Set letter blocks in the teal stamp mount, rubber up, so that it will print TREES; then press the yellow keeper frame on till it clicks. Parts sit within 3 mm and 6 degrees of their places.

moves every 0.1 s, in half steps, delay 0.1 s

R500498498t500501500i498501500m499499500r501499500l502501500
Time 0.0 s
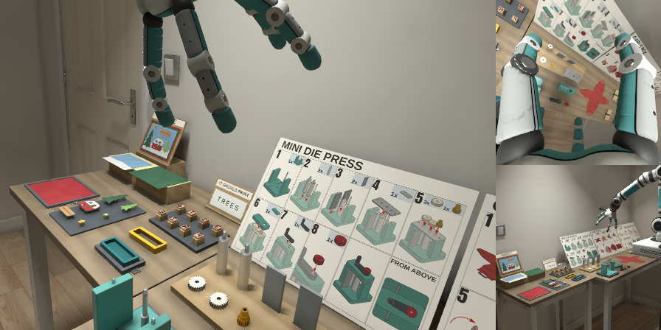C517 R495506343550581531549502413158t500410647i585472647m553573647r447573647l415472647e408406254

Rt500505500i494502501m496494501r504494501l506502501
Rt500516505i482506505m487483506r513483506l520507506
Rt500518505i482506505m487483505r513483505l520507505
Rt500516503i484505503m487483504r513483504l520507504
Ri490503501m488482502r512482502l521506502
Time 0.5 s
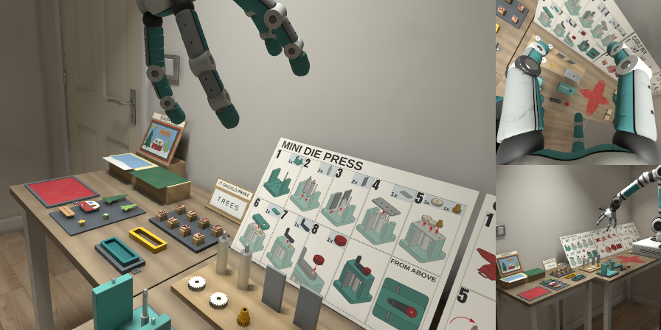C517 R495505343550581531549502413132t500424651i571477651m543559651r457559651l430478651e408406254

Rt500507499i493502499m488482500r512482500l521506500
Rt500508499i494502499m488482499r512482499l520506499
Rt500510498i494502499m487483497r513483497l520507497
Rt500512496i494502498m489486496r512483495l517506496
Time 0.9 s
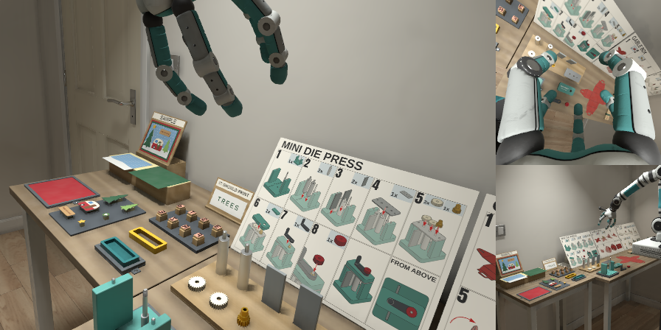C517 R495505343550581531549502413089t500437651i559481651m528538652r472538652l455485652e408406254

Rt500511496i494502498m492489496r512484494l513504496
Ri494502498m495493497r512484493l508503497
Ri494502498m497496498r511485492l504501498
Ri495502498r511486490
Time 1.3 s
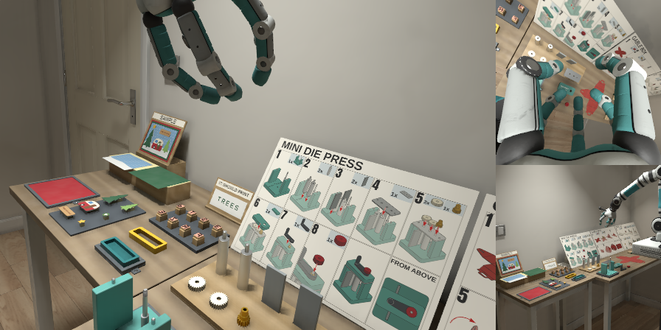C517 R495505343550581531549502413051t500450646i552483649m517523648r487518646l473491648e408406254

Rr510486489
Rr509487488
R502498494r509488487
Rr508489486
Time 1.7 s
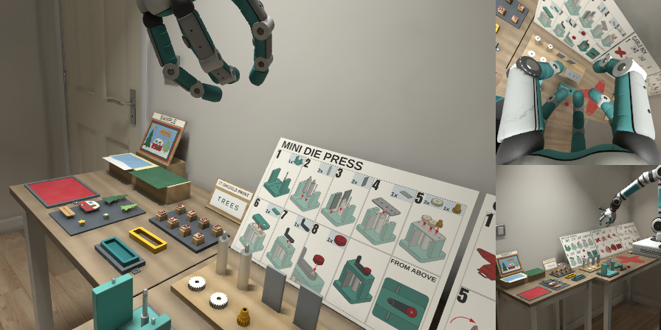C517 R495505343550581531549502413035t500451646i547485647m515521647r500501634l474492647e408406254

Rr507490486
Rr507491485
Rr506492484
Rr504494487 B500501500
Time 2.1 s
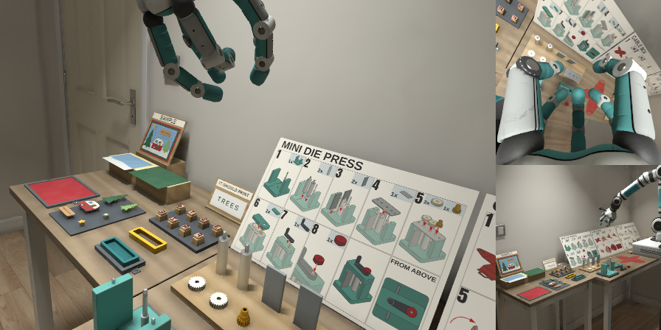C517 R495505343550581531549502413044t500451646i547485647m515521647r509488616l474492647e408406254

Rr502497489 B501506500
Rr501499492 B502515500
Rr500500493 B503525500
Rr500500494 B505534500
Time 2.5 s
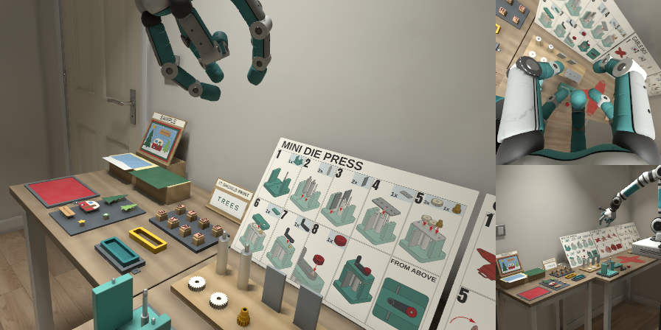C517 R494505344550581531549503413049t500451646i547485647m515521647r513482601l474492647e406406256

Rr499501494 B506543500
B507550500
B507556500
B508561501
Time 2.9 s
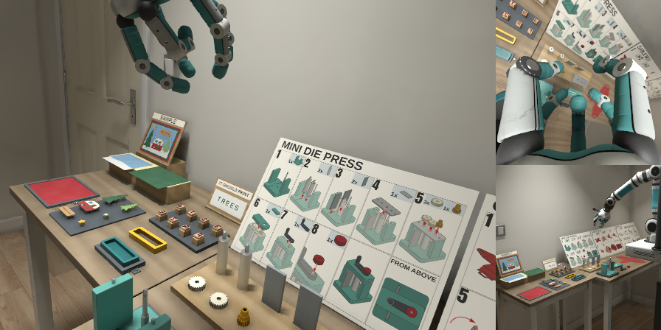C517 R481505358550581531549503413048t500451646i547485647m515521647r512483594l474492647e394406270

B509564501
B509566500
B509566500
B508564500
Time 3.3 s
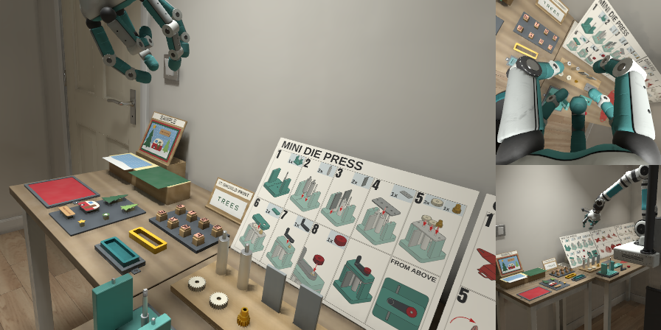C517 R462505380550581531549502413048t500451646i547485647m515521647r512483593l474492647e375406291

B508561500
B508557500
B507551500
B506544500
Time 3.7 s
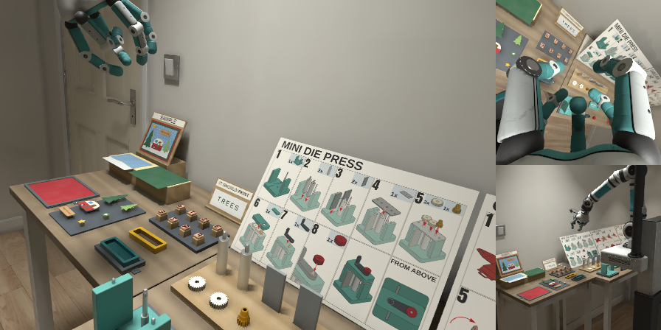C517 R443505400550581531549502413048t500451646i547485647m515521647r512483593l474492647e356406311

B505536500
B503527500
B502517500
hold
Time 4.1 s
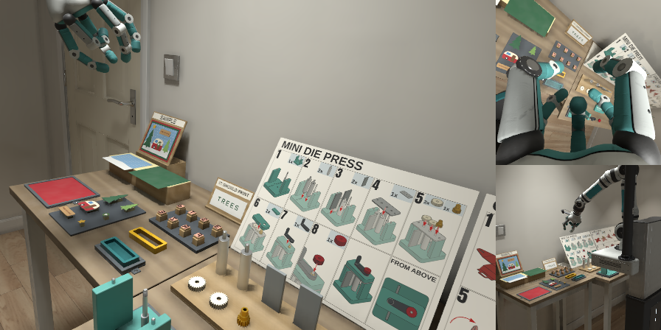C517 R432505413550581531549502413048t500451646i547485647m515521647r512483593l474492647e345406323

hold
hold
hold
hold
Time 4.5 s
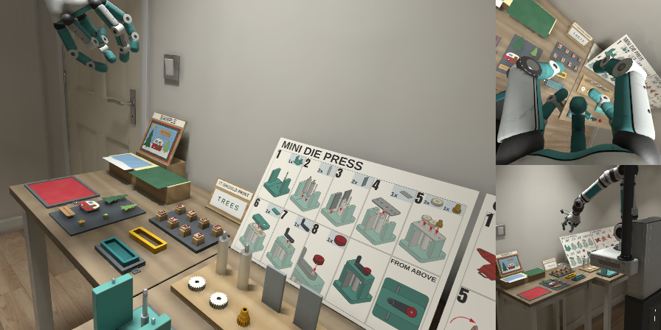C517 R432505413550581531549503413048t500451646i547485647m515521647r512483593l474492647e344406325

hold
hold
hold
R506508502488486496500
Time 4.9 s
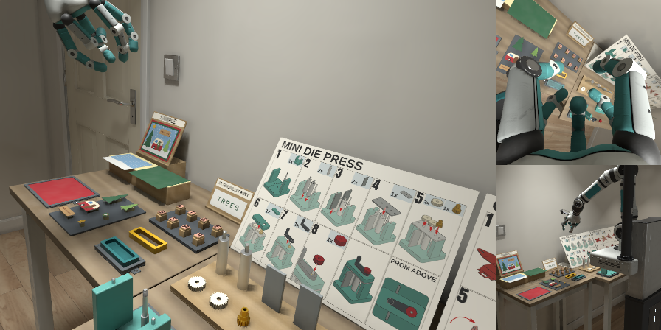C517 R431505414550581531549502413048t500451646i547485647m515521647r512483593l474492647e344406325

R512520508472470493500
R519530517458454490500
R523536521450442488500
R525540521448438488500
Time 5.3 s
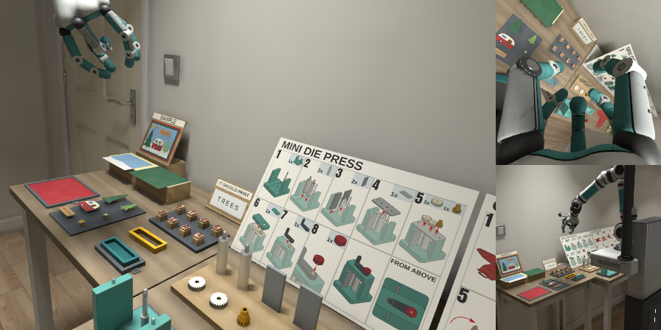C517 R433509416549584526566484427048t500451646i547485647m515521647r512483593l474491647e348407330

R525540521448436490500
R523540521448434492500
R523538521450434494500
R523538521452434496500
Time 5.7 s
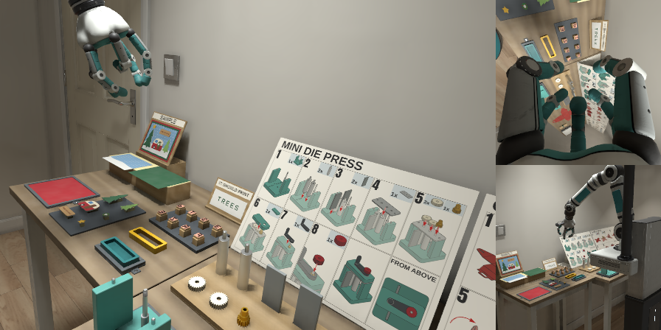C517 R439519421545588514588458478048t500451646i547485647m515521647r512483593l474491647e358410343

R523540519452434498500
R523540519452432498500
R523538521454432500500
R523538521454432502500
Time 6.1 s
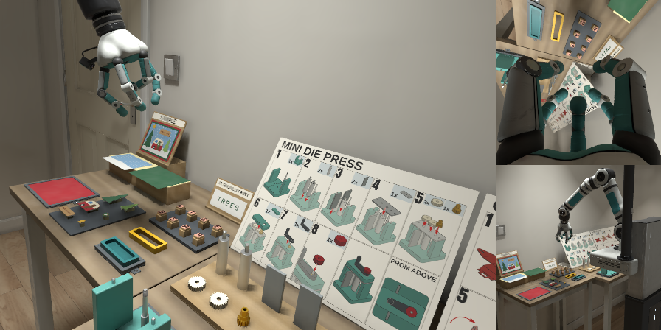C517 R444528426543590503582460540048t500451646i547485647m515521647r512483593l474491647e366416355

R523540521454432504500
R525540521456432504500
R523540521458432506500
R523540519458434508500
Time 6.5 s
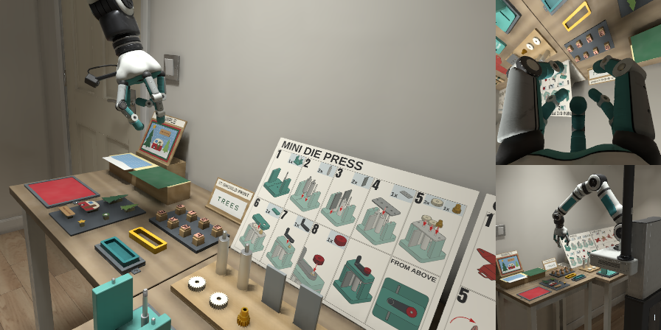C517 R449537431541591492549485586048t500451646i547485647m515521647r512483593l474491647e374424367

R523540521458434510500
R523540521458432510500
R523538521457432512500
R523538519459434514500
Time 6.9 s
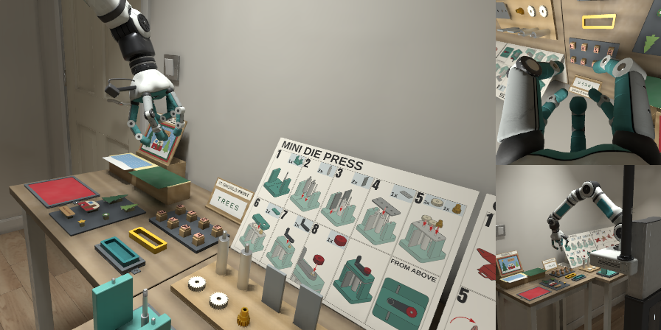C517 R454547436540590483500518598048t500451646i547485647m515521647r512483593l474491647e380435376

R523540521461436514500
R523540521461436514500
R523540521459436516500
R523540519461436518500
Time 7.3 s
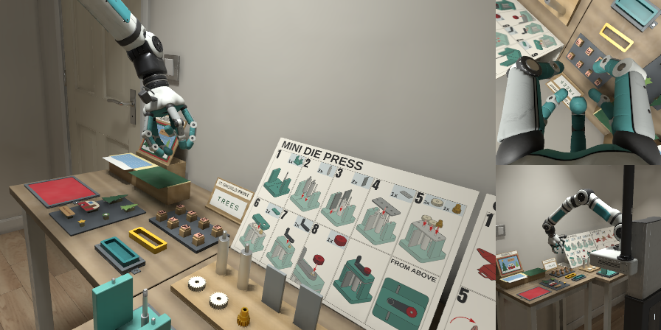C517 R459556441540588475451544576048t500451646i547485647m515521647r512483593l474491647e385447385

R523540519463436519500
R521540517463438519500
R517542515463442519500
R514546511471454517500
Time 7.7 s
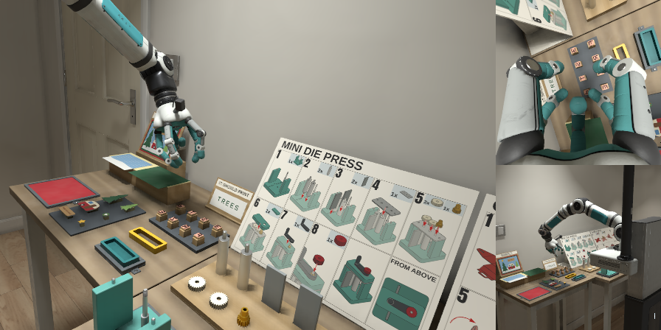C517 R464565446541586469418550529048t500451646i547485647m515521647r512483593l474491647e389462391

R512548508479468513500
R508550504490482506500
R506552502
R502542500
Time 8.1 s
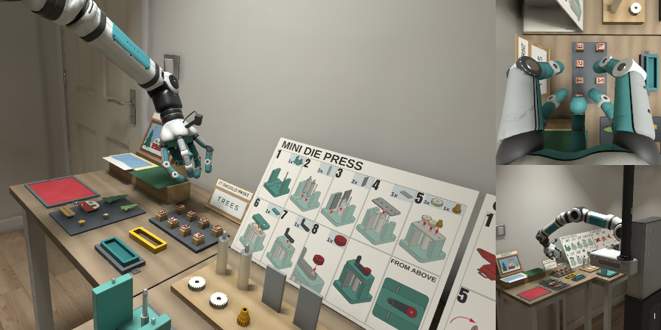C517 R467576448541584465410544498048t500451646i547485647m515521647r512483593l474491647e391476395

R502528498
R500514498
R500506498
hold
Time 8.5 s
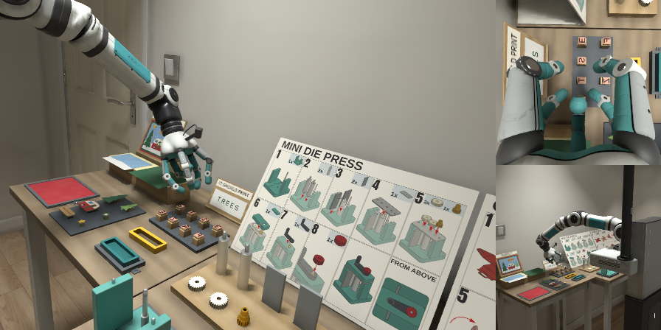C517 R468583449542584465410544498048t500451646i547485647m515521647r512483593l474491647e391482396

R500500496
hold
hold
hold
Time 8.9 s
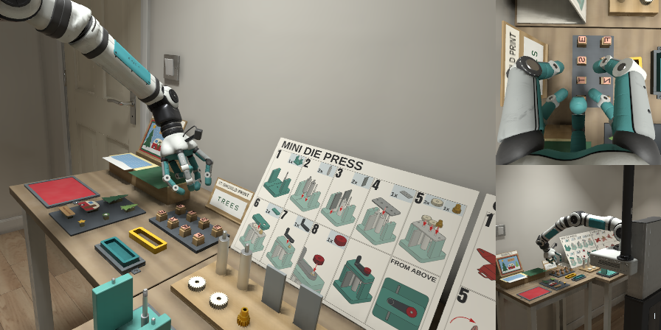C517 R468584449542584465410544498048t500451646i547485647m515521647r512483593l474491647e391482396

R502512490
R509530482500502500500
R513546476
R513554476502502500500
R509550482502502500500
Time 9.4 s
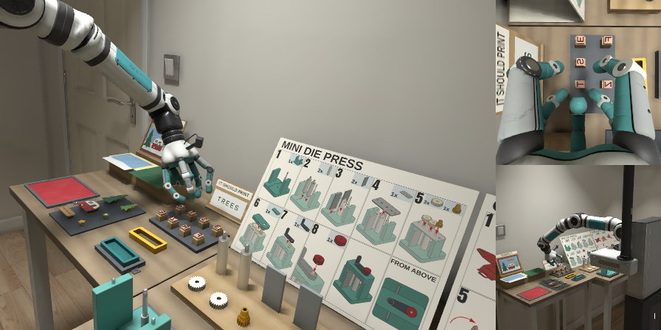C517 R469590446541584465410544499048t500451646i547485647m515521647r512483593l474491647e393486396

R504542490
R500528494
R500516496
hold
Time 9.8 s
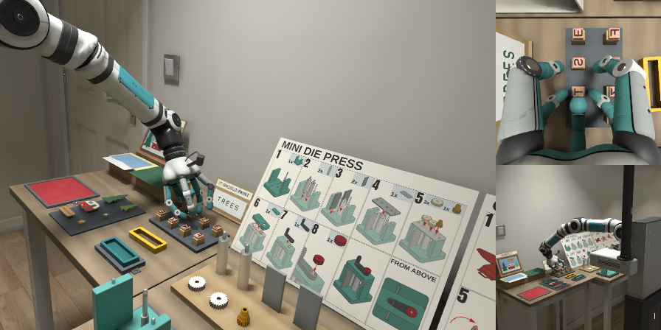C517 R470600444541584465410544500048t500451646i547485647m515521647r512483593l474491647e394493395

hold
hold
hold
Rm495493501l508503501
hold
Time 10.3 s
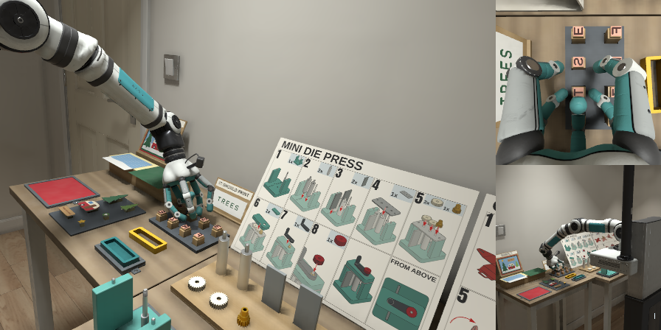C517 R471601444541584465410544500048t500451646i547485647m515521647r512483593l474491647e394494395

Rm494492500l509503500
Rm496494498l507502498
Rm495493497l509503497
Rm493491495l513505495
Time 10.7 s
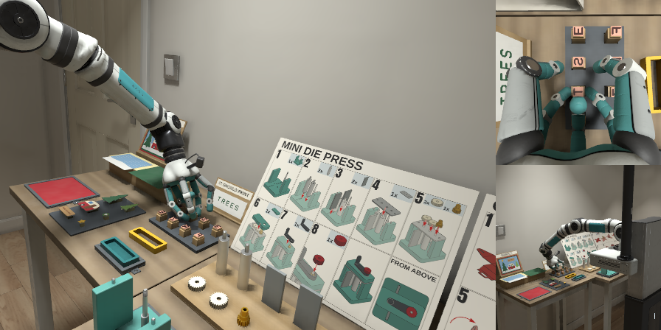C517 R471601444541584465410544500043t500451646i547485647m511515649r512483593l481493648e394494395

Rm490489493l513507495
Rm487487491l514508493
Rm485488490l516510490
Rm484489490l516511490
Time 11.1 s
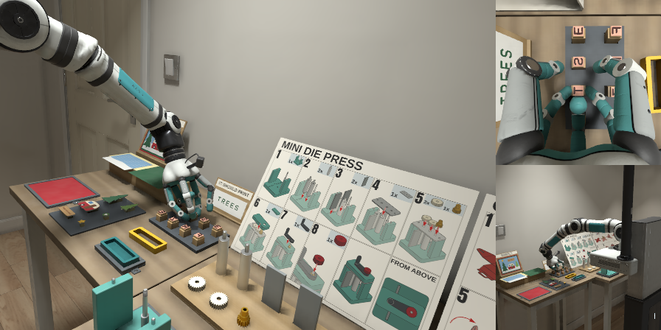C517 R471601444541584465410544500042t500451646i547485647m512513648r512483593l483493649e394494395

hold
hold
R500474496
R496450494
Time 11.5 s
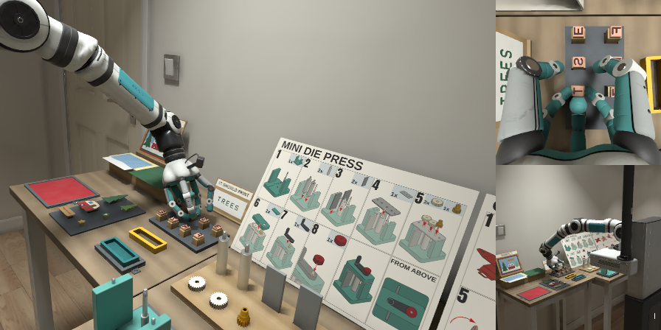C517 R471601444541584465410544500042t500451646i547485647m511514648r512483593l483494649e394494395

R487434475
R474436451498500500500
R463456430
R453484414498502500500
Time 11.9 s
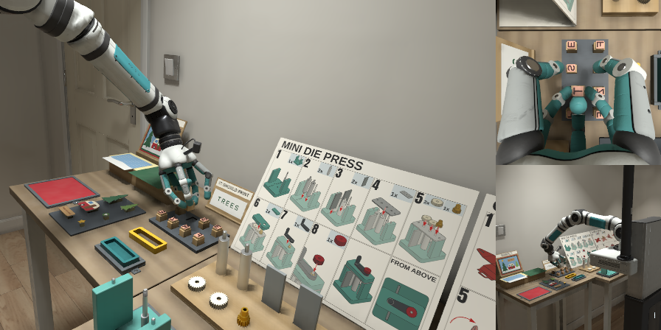C517 R468589439542584465410544499042t500451646i547485647m511514648r512483593l483494649e393476393

R450498408
R450498406498500500500
R450498406496500500500
R450498406
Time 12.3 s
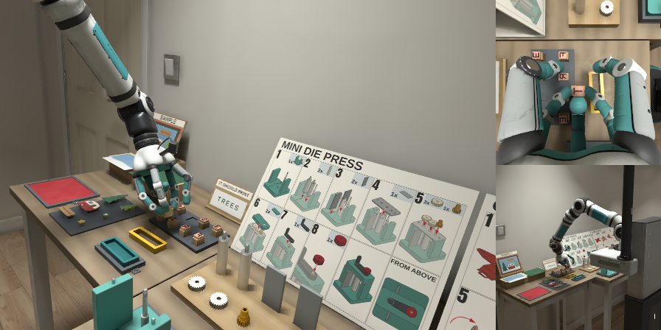C517 R457587419542583464411545499042t500451646i547485647m511514648r512483593l483494649e391458388

R451498414
R457498424498500498500
R466506439
R476512453
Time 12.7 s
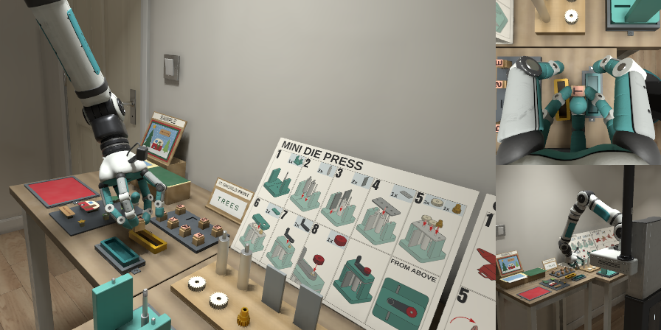C517 R447587401543582463411546498042t500451646i547485647m511514648r512483593l483494649e388447383

R485518469
R493520484
R496516492
R500508498
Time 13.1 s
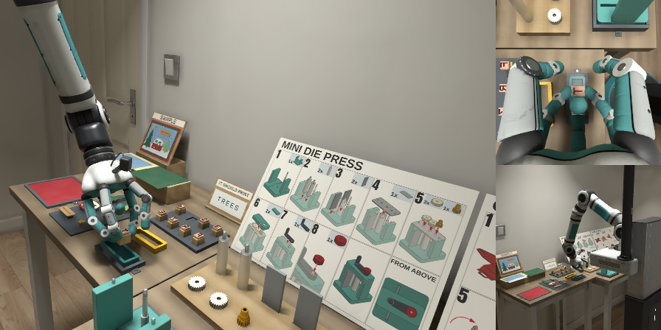C517 R443590394543582463411546498042t500451646i547485647m511514648r512483593l483494649e389447382

hold
hold
hold
R508512492498500496500
R516524489498498492500
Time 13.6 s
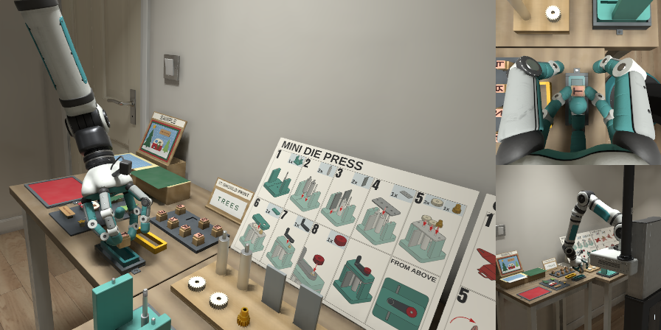C517 R443592394543582462411546498042t500451646i547485647m511514648r512483593l483494649e389448383

R514526491
R508522494500498496500
R504516494
R504508494
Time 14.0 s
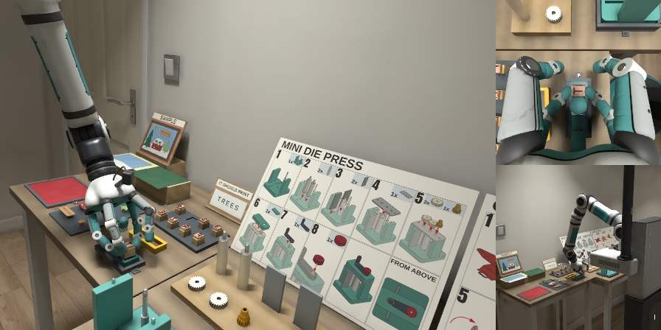C517 R446597392547580462413549497042t500451646i547485647m511514648r512483593l483494649e391454385

hold
R500500496
Rm496496497l506503496
Rm494493495l507504495
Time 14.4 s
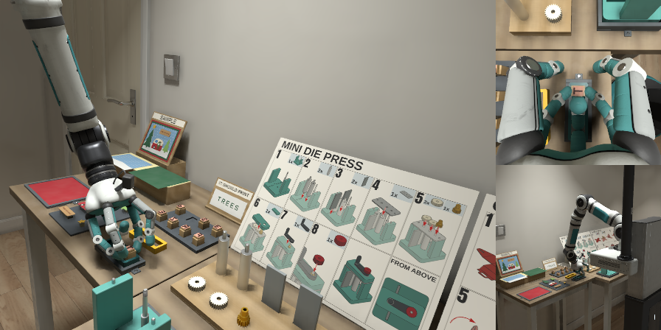C517 R446598392547580462413550496042t500451646i547485647m511514648r512483593l483494649e392455385

Rm501502498l496500499
Rm504508500l491499500
Rm504508500l491499500
Rm505509501l488498501
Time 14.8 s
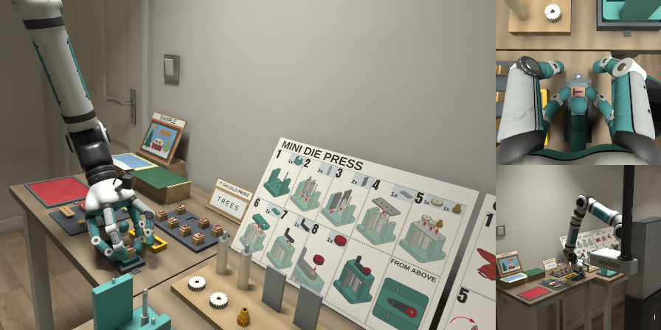C517 R446598392547579462413550496044t500451646i547485647m512516647r512483593l480493648e392455385

Rm502503501l495498501
Rm501500500l501499500
Rm499498499l504500499
hold
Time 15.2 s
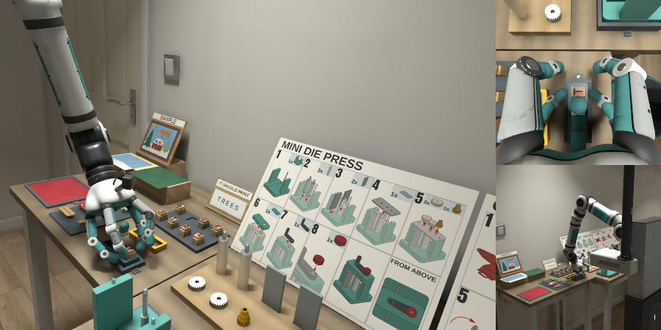C517 R446599392547579462413550496049t500451646i547485647m516523648r512483593l472491649e392455385

Rl502501498
hold
hold
R502474500
R508450506
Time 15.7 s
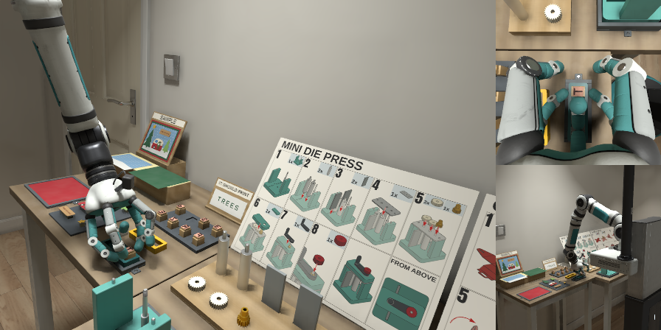C517 R446598392547579462413550496048t500451646i547485647m516522647r512483593l475492646e392455385

R527450533502500502500
R548462562504502506500
R561478578504502506500
R565492583504500506500
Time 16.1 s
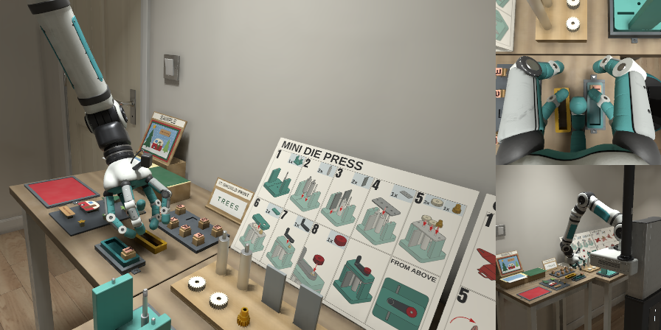C517 R454588402545581463412548498048t500451646i547485647m516522647r512483593l475492646e391450383

R559498576504500506500
R553498566
R544502554502500502500
R532508541504500502500
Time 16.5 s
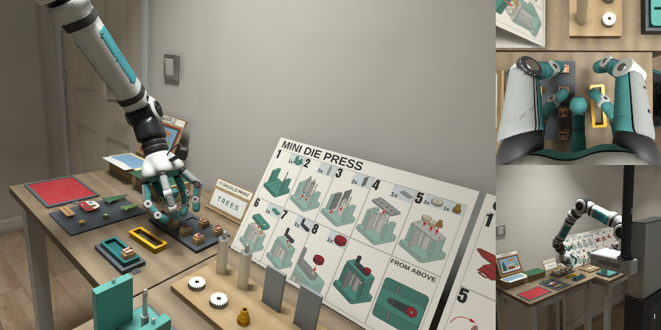C517 R466588419542584464410544499048t500451646i547485647m516522647r512483593l475492646e395461386

R519516525
R510520508
R504514500500500500500
R500506498
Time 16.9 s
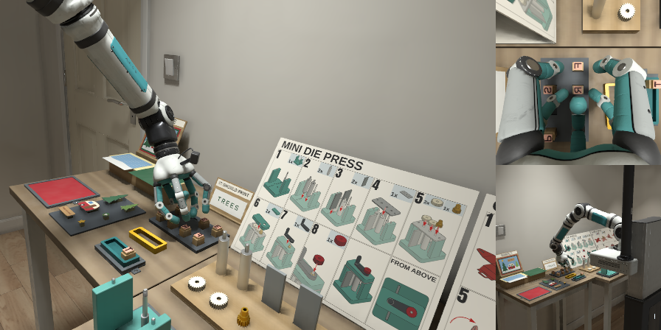C517 R470592424541584465410543499048t500451646i547485647m516522647r512483593l475492646e397469388

hold
R500500498
hold
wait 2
R500510498
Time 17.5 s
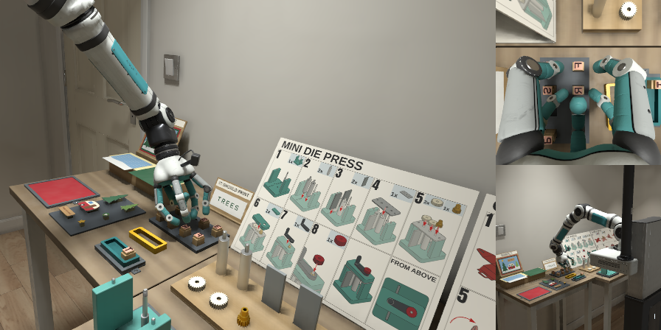C517 R470593424541584465410543499048t500451646i547485647m516522647r512483593l475492646e397470388

R500524500
R500530498
R500528498
R500520498
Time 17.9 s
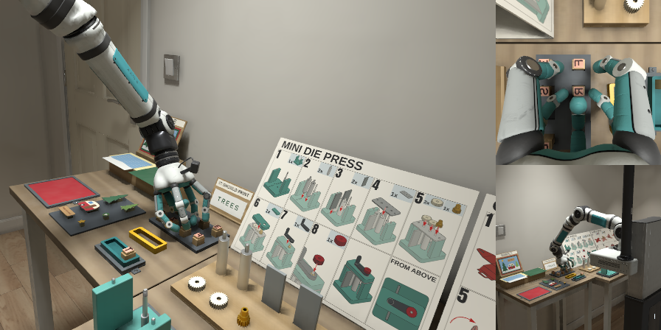C517 R470598424540584465410543500048t500451646i547485647m516522647r512483593l475492646e398474389

R500510498
hold
hold
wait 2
Rm494492500l508503501
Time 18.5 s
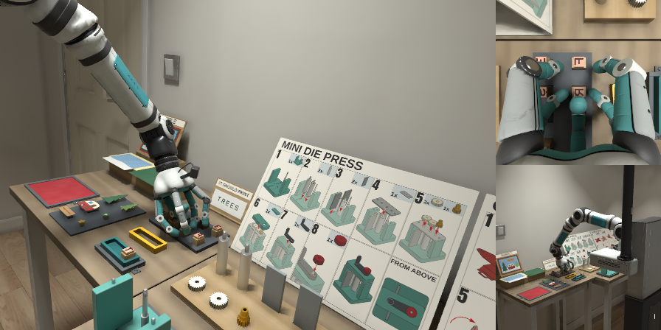C517 R470601424541584465410543500048t500451646i547485647m516522647r512483593l475492646e398476390

Rm495493501
Rm494492499l508503500
Rm496495499l507502499
Rm494492497l510503498
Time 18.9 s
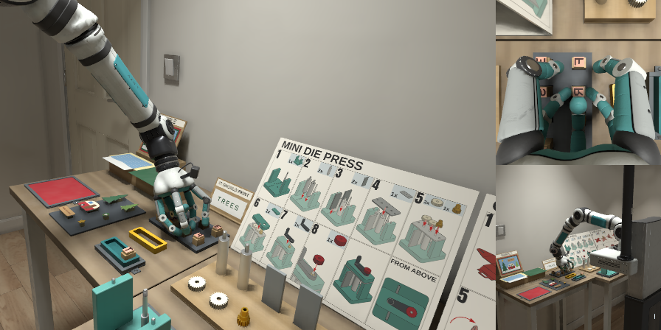C517 R470601424541584465410543499043t500451646i547485647m512516648r512483593l481494648e398476390

Rm491489495l512504496
Rm490488494l514506494
R500500496m487487491l516508491
Rm485488490l516510490
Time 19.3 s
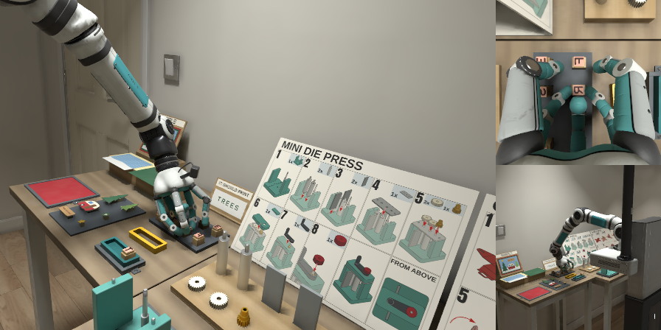C517 R470601424541584465410543499042t500451646i547485647m512513649r512483593l484493649e398476390

Rm484489490l515512490
hold
hold
R500478496
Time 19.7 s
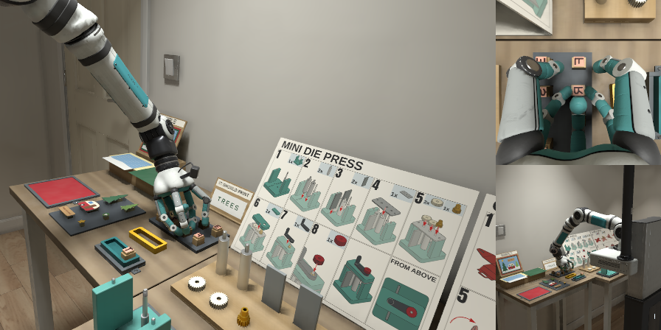C517 R470601424541584465410543499042t500451646i547485647m511514649r512483593l483494649e398476390

R496454494
R483436481
R465434465
R448456448500500498500
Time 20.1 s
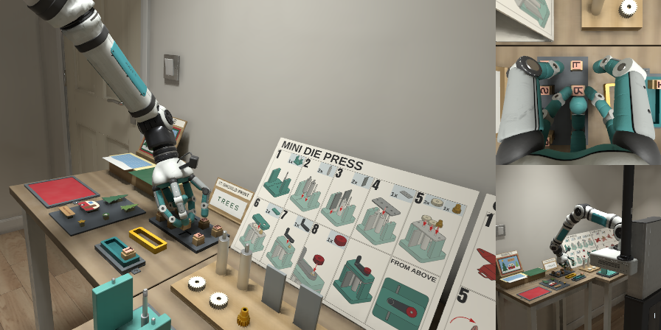C517 R469592422541584465410543499042t500451646i547485647m511514649r512483593l483494649e397468388

R435484433498500498500
R429496429498500498500
R433498433498500498500
R440498440
